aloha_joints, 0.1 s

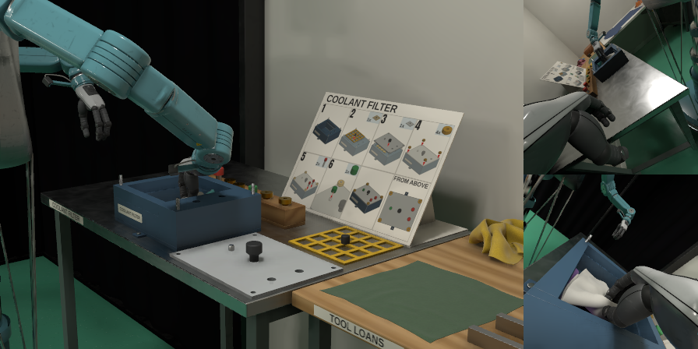R joints 45 65 -79 76 147 -47 -108, 398 -327 59, 8 26 -96, 29 92 27, 3, tips 13 42 122, 22 58 125, 4 61 125. L joints 42 50 -50 92 90 -65 -57, 439 228 123, 0 0 -100, -16 99 0, 50, tips 15 -14 124, 22 -79 125, 4 -79 125. Torso joints 418. Base. Camera -447 -1663 511, 60 76 -24, 79 -62 0
[0.733, 0.869, -0.880, 1.598, 1.572, -1.130, -0.995, 0.52, 0.015, -0.014, 0.124, 0.022, -0.079, 0.125, 0.004, -0.079, 0.125, 0.783, 1.136, -1.372, 1.334, 2.571, -0.812, -1.884, 0.03, 0.013, 0.042, 0.122, 0.022, 0.058, 0.125, 0.004, 0.061, 0.125, 0.418, 0.000, 0.000, 0.000]

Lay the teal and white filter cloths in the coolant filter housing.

[0.733, 0.869, -0.880, 1.598, 1.572, -1.130, -0.995, 0.52, 0.015, -0.015, 0.124, 0.022, -0.079, 0.125, 0.004, -0.079, 0.126, 0.778, 1.133, -1.369, 1.326, 2.575, -0.815, -1.891, 0.00, 0.017, 0.058, 0.116, 0.021, 0.046, 0.120, 0.004, 0.054, 0.122, 0.418, 0.000, 0.000, 0.000]
